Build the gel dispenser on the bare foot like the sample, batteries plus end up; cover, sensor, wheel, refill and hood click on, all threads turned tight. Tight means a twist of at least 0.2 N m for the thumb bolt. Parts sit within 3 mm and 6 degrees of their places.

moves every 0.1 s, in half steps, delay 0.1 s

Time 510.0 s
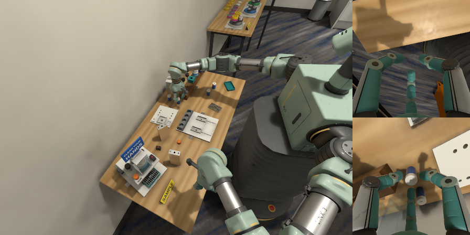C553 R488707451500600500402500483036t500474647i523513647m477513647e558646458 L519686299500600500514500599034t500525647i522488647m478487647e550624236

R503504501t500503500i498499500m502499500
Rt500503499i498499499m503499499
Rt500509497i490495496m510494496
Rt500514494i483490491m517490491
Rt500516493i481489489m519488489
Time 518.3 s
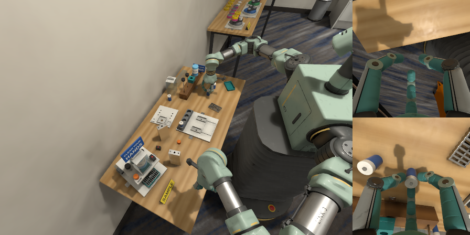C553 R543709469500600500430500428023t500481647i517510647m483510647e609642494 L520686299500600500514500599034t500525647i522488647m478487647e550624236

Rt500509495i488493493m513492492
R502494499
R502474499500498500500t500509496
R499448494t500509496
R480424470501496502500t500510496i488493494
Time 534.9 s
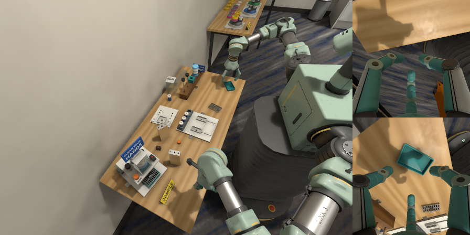C553 R581699488499600500513500401079t500452647i541524647m459524647e648620497 L520686299500600500514500599034t500525647i522488647m478487647e550624236

R511544507
R504522500
R502506499500500500500
hold
hold
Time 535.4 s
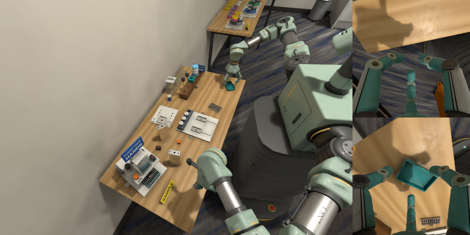C553 R584709491500600500517500401079t500452647i541524647m459524647e649620496 L520686299500600500514500599034t500525647i522488647m478487647e550624236

hold
hold
hold
R500496496
hold
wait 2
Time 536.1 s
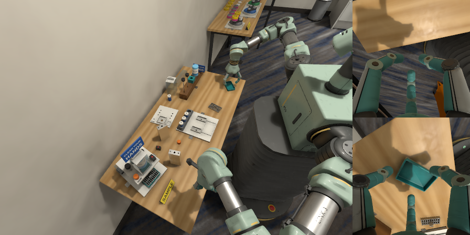C553 R584709491500600500517500401079t500452647i541524647m459524647e648621497 L520686299500600500514500599034t500525647i522488647m478487647e550624236

hold
R502512496
R502528496
R502538496
R502538496t500504500i496498500m504498500
R501526497t500512500i490494500m510494500
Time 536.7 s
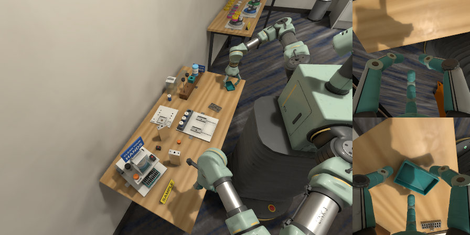C553 R584713490500600500517500401079t500453647i541524647m459524647e647622497 L520686299500600500514500599034t500525647i522488647m478487647e550624236

Rt500512500i490494500m510494500
Rt500502500i498499500m502499500
Rt500504498i492496498m508496498
Rt500511496i483491495m517491495
R502494499t500516495i478488492m522488492
R502474499501496502500i479489493m521489493
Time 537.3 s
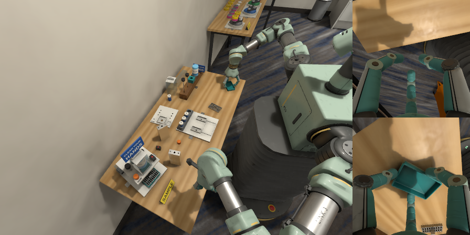C553 R584716490500600500517500401062t500462646i534519646m465519646e646623497 L520686299500600500514500599034t500525647i522488647m478487647e550624236

R496450493501490502500
R474428471501474502500
R447422441500456500500
R418436412500432500500
R399458392500412500500
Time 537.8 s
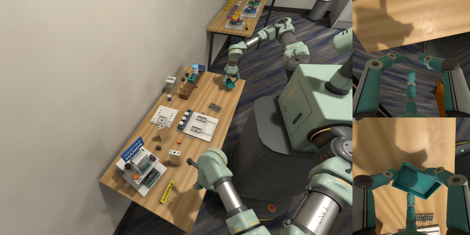C553 R579705485499600500532500405061t500463646i534519646m466519646e646622497 L520686299500600500514500599034t500525647i522488647m478487647e550624236

R391474379500400500500e362556502
R391482371500394500500e346552491
R397486366500394500500
R403486360500392500500
R414488354500392500500
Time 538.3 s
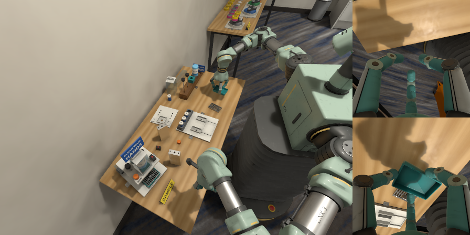C553 R557701461500600500586500449061t500463646i534519646m466519646e620632497 L519686299500600500514500599034t500525647i522488647m478487647e550624236

R420486350501392502500
R432488345501394502500
R440488340498394501500
R450488337498394501500
R458488334498392501500
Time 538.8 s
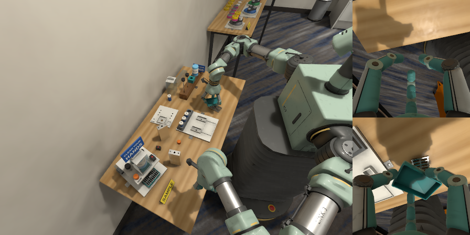C553 R541699430500600500598500522061t500463646i534519646m466519646e588636487 L519686299500600500514500599034t500525647i522488647m478487647e550624236

R467490334500392500500t500513497i479491494m521491494
R475496336500396500500
R482520348500408500500
R485544369498426501500
R490562413498450501500
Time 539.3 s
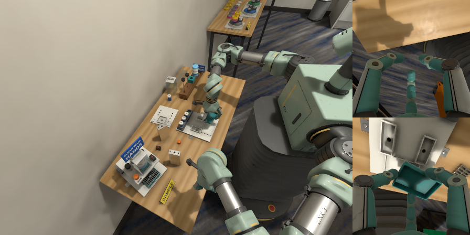C553 R535700397501600500559500581061t500463646i534519646m466519646e561635465 L519686299500600500514500599034t500525647i522488647m478487647e550624236

R497564455498472501500
R501546486
hold
hold
hold
